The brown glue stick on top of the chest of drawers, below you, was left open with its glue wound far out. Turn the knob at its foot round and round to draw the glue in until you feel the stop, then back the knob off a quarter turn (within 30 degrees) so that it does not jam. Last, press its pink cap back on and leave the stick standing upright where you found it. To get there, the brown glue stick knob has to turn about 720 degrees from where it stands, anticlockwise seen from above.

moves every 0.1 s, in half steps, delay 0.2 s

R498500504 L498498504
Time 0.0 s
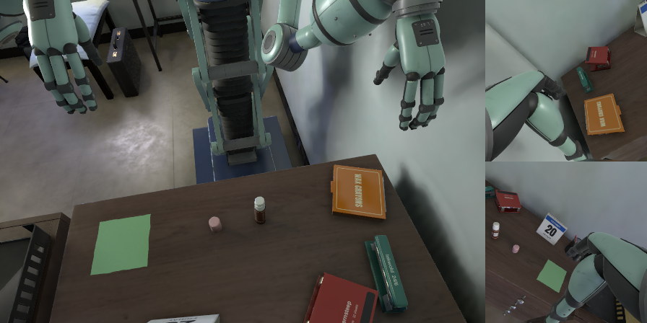C555 R430574345499600500515500401096t515488623i521606624m504606625r487607622e361568398 L561593345500600500484500599096t515512623i521394624m504394625r487393622e517602407

hold
Li501500500r500511501
Li502500500m501500500r500542494
Li502500500m502500500r502563467
Lr503549448
Lr502521457
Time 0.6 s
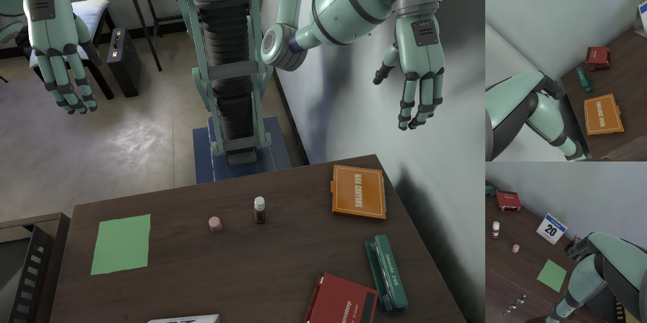C555 R430574345499600500516500401096t515488623i521606624m504606625r487607622e360568398 L561593345500600500484500599096t515512623i523395624m505394625r487425619e517602407

Lr501502478
hold
Lr500499497
Rm500498500
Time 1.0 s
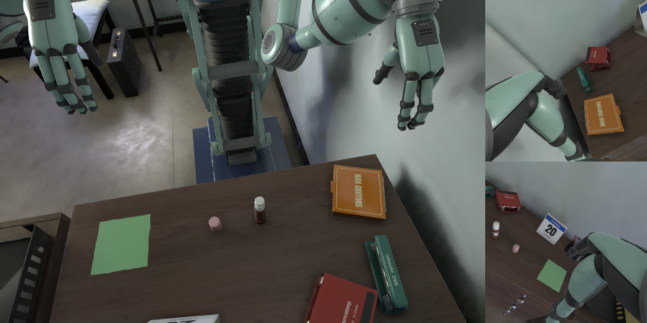C555 R430574345499600500515500401096t515488623i521606624m504606625r487607622e360568398 L561593345500600500484500599096t515512623i523394624m506394625r490460568e517602407

Ri498500500m500481499r500489501
Ri496500500m500456485r500458494
Ri495500500m502446462r502437467
Rm502461457r503451448
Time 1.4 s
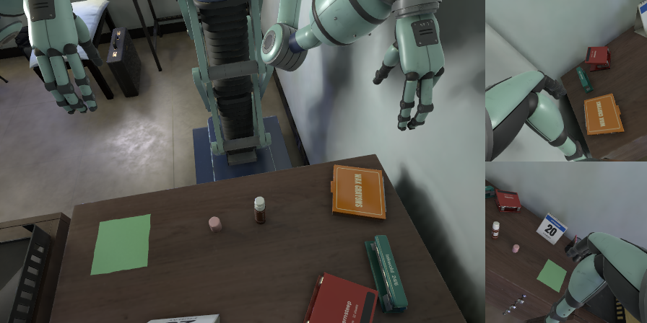C555 R430574345499600500515500401096t515488623i520606624m504592625r487598623e360568398 L561593345500600500484500599096t515512623i523394624m506394625r490459566e517602407

Ri498500500m502484471r502480459
Rr501497481
Rm500499494r500499494
Ri500499500m500500495r500501495 Li500502501
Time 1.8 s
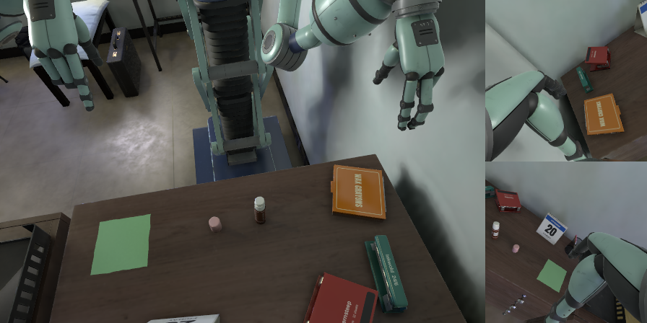C555 R430574345499600500515500401071t515488623i516605624m506544580r490540572e360568398 L561593345500600500484500599096t515512623i523394624m506394625r490459566e517602407

Rt500503501i500496501r500501496 L492500497t500496501i500507501m500504500e508502499
Rt500507501i500494501 L479504490500498500500t500493501i500510501m500507500e511510505
Rt500510501i500492501 L455508479500496500500t500491501i501510500m500510500e511518511
Rt500510500i500490500 L430512466500496500500t500490500i501510500m500510500e514522515
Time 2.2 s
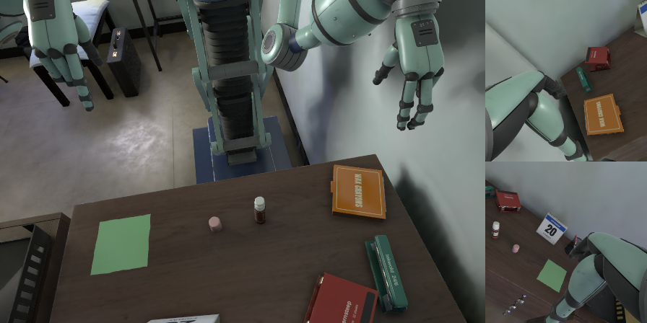C555 R430574345499600500515500401068t515489624i515602625m506543574r490540566e360568398 L560593344500600500484500599096t515510624i523400626m506396625r490459566e518603408

Rt500510500i500490500 L413518458500494500500t500490500i500510500m500510500e516520514
Rt500510500i500490500 L406522452498494500500t500490500i500510500m500511500e517514510
Rt500506500 L406524452498494500500i500504500m500511500e518506502
Rt500506500i500494500 L406526452500492502500t500494500i500503500m500505500e521498494
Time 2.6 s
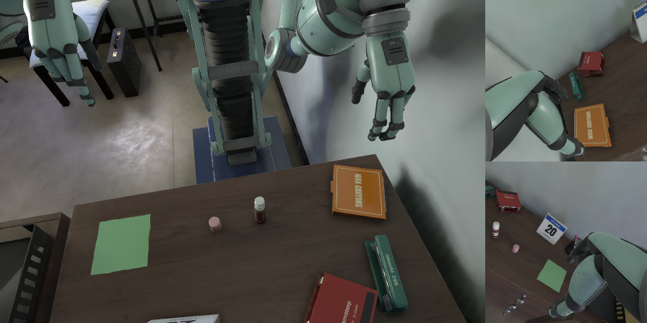C555 R430574345499600500516500401048t515503624i515589625m506543574r490540566e360568398 L544596336501600500480500598070t515497624i524414626m506409625r490459566e520608412

Rt500505500 L406526452500490502500t500495500i500502500m501503500e522490485
L408528454498490500500t499500500i500501500e520482480
Rt500507500i500492500m500500499r500500499 L408532454498490500500t500493500i500504500m500505500r500500499e515474474
Rt499500500i500499500m501500500r500501500 L408534454498490502500t500499500i500501500m500501500r500501500e511462469
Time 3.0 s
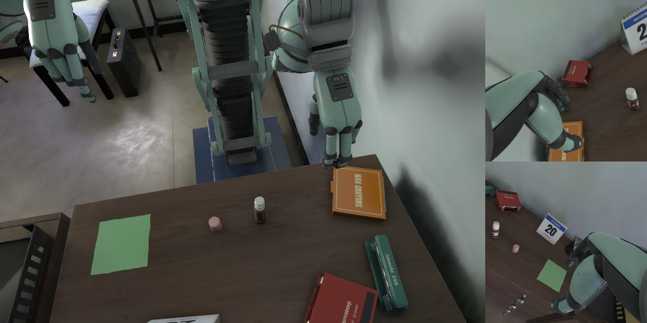C555 R430574345499600500515500401037t515510624i515582625m506543574r490540566e360568398 L523603325501600501474500596057t515490624i524418626m506417625r490459566e523608411

Rt500502500i500497500m500500501r500501500 L419536459498490502500t500495500i500502500m500502500e506458467
Rt500498500i500503500m500500501r500500501 L434534467498488502500t500501500i500499500m500498500e500458468
R500498504t500499500 L451530477m500499500e497466474
L470520485r500499500e498472480
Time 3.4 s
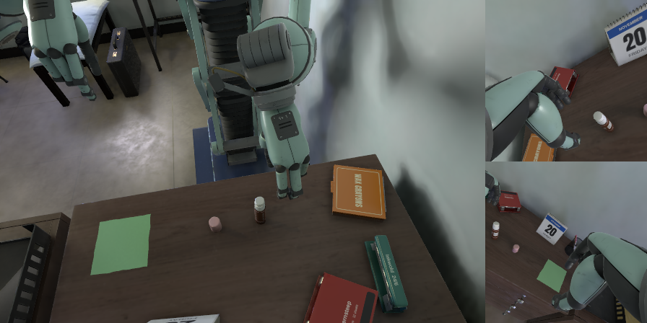C555 R430574345499600500515500401033t515513624i515579625m506543574r490541566e360568398 L505612315501600500466500594051t515486624i524420626m506420625r490460566e525602406

L485510494i500499500e498478484
Le499484488
hold
L500496504500500500500
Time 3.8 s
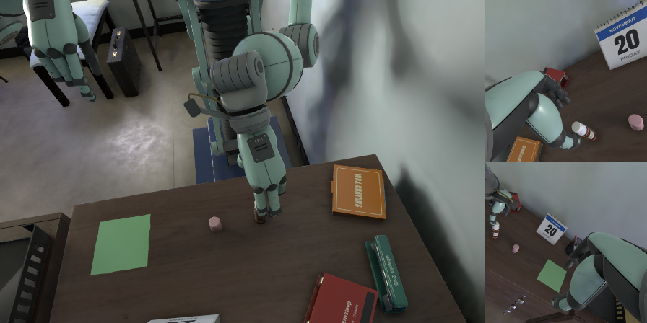C555 R430574345499600500515500401035t515512624i515581625m506543575r490540566e361568398 L499616311500600500464500593053t515487624i524419626m506419625r490460566e525600405

hold
hold
hold
R499496506 L499494506
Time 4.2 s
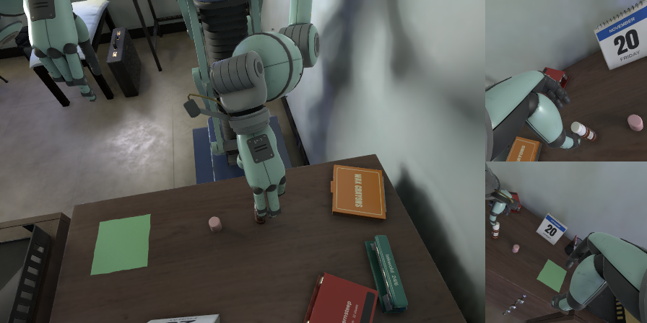C555 R430574345499600500515500401035t515512624i515581625m506543575r490540566e361568398 L499616311500600500464500593053t515487624i524419626m506419625r490459566e525600405

hold
hold
hold
L503508506t500498500i500502500m500502500
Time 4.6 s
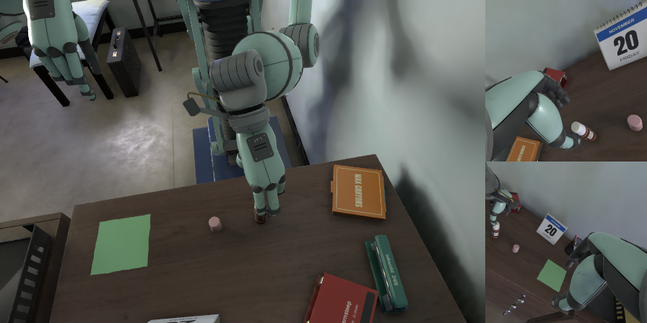C555 R430574346499600500515500401035t515512624i515581625m506543575r490540566e360568398 L499616312500600500464500593053t515487624i524419626m506419625r490459566e525600405

L505520507t500495500i500505500m500505500e513494494
L505538507498498500500m500505500e528496495
L505550506t500495500i500505500m500505500e534496494
L505560506t500496500i500504500m500504500e532496494
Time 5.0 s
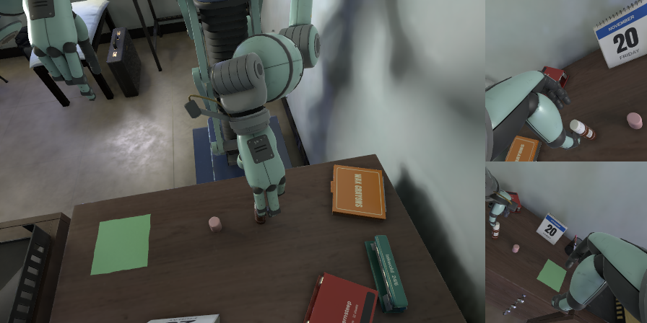C555 R430574346499600500515500401035t515512624i515581625m506543575r490540566e360568398 L499619312500600500464500593047t515484624i524422626m506422625r490459566e528601405

L505560506t500496500e527494493
L502552504500500500500t501487498i499507499m500507499r500500497e519488492
L500540504t500499500i500501500m500501500r500501500e511486489
L500526504m500499500r500500501e505484489
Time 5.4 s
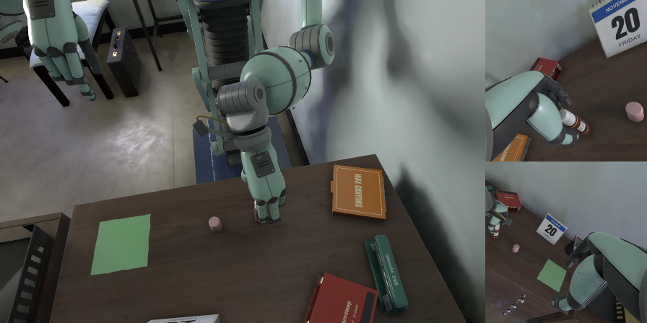C555 R430574346499600500515500401035t515512624i515581625m506543575r490540566e360568398 L500632312500600500463500593037t515479624i524427626m506427625r490459566e536602406

L500516504e499486490
Le493486489
hold
hold
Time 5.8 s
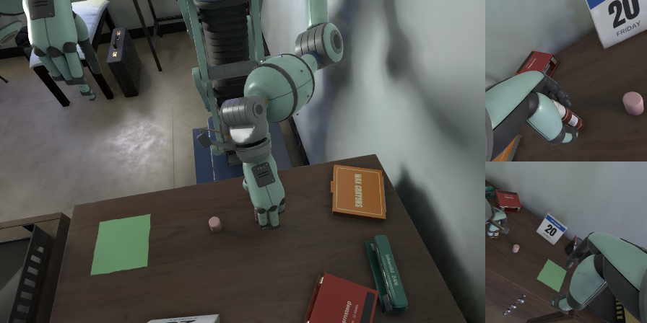C555 R430573346499600500516500401035t515512624i515581625m506543575r490540566e360568398 L500638312500600500463500593036t515478624i524428626m506428625r490460566e538602406

hold
Lt500496500i500504500m500503500
Lt500493500i500508500m500507500
Lt500490500i500510500m500510500
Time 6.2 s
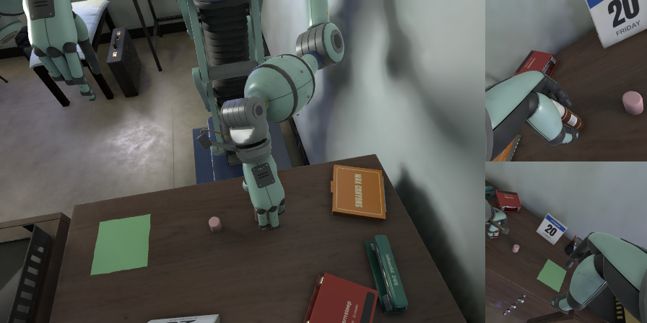C555 R430574346499600500515500401035t515512624i515581625m506543575r490540566e360568398 L500638312500600500463500593036t515479624i524428626m506428625r490459566e538602406

Lt500490500i500506500m500511500
Lt500496500i500506500m500505500
Lt500497499i500503499m500501499
Lt501489496i499506497m499504497r500500497
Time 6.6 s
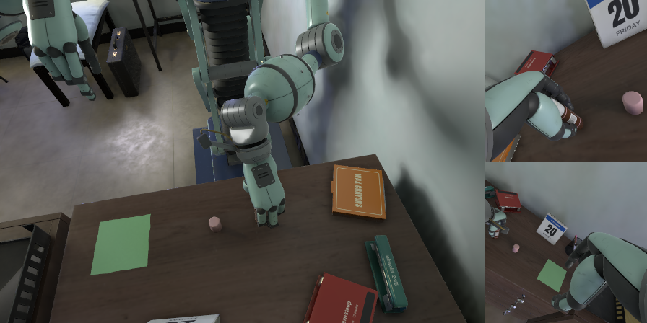C555 R430574346499600500515500401035t515512624i515581625m506543575r490540566e360568398 L500638312500600500463500593018t515470625i524436626m507438626r490459566e538602406

Lt502482494i498509497m499507497
Lt502481494m500508497r500500497
Li498511497m500508497r500500497
Lt502482494m500509496r500500497
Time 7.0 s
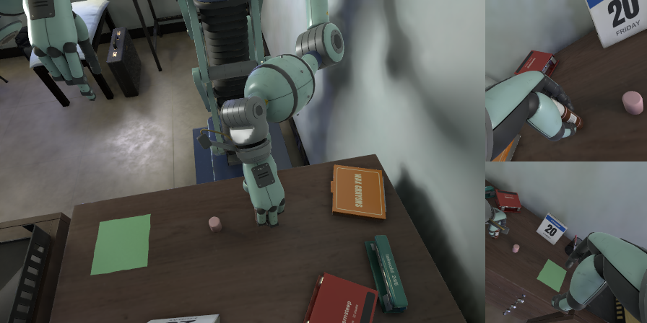C555 R430574346499600500515500401035t515512624i515581625m506543575r490540566e360568398 L500638312500600500463500593016t515469624i524437625m506438625r490459564e538602406

L500498504t502481493r500500497
Li498511496r500500497
R500504496504504498500t500504500i499497500 L500494504t502480493i498512496
R498514484509510493500t500505500i499495500 L498488504r500499497e494480487
